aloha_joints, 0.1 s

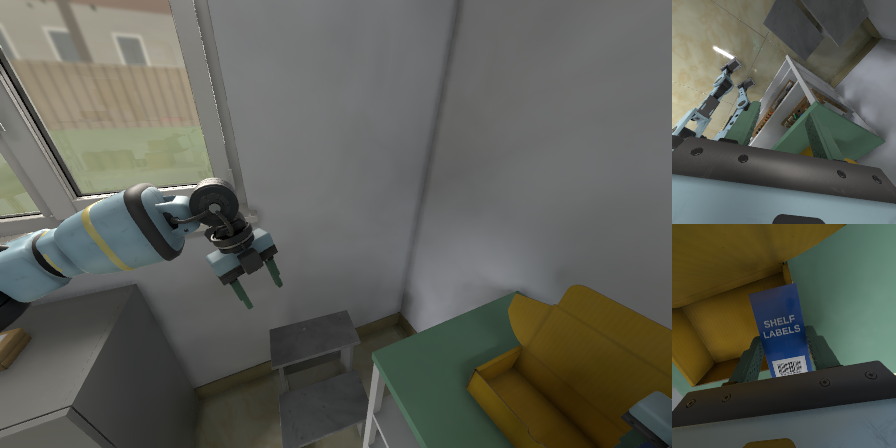R joints 66 94 -69 131 76 -79 105, 293 -443 134, 5 -9 -99, -91 -41 -1, 54. L joints 101 49 -78 105 -81 90 -74, 455 200 274, 3 -23 -97, 75 -64 17, 60. Torso joints 503. Base. Camera 124 10 616, 88 10 -47, 11 -99 0
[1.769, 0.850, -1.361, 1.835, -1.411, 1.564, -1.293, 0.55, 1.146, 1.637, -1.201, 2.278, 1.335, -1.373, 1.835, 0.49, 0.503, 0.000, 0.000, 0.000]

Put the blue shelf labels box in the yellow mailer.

[1.769, 0.851, -1.360, 1.835, -1.410, 1.563, -1.294, 0.55, 1.165, 1.437, -1.157, 2.205, 1.238, -1.506, 1.898, 0.40, 0.503, 0.000, 0.000, 0.000]
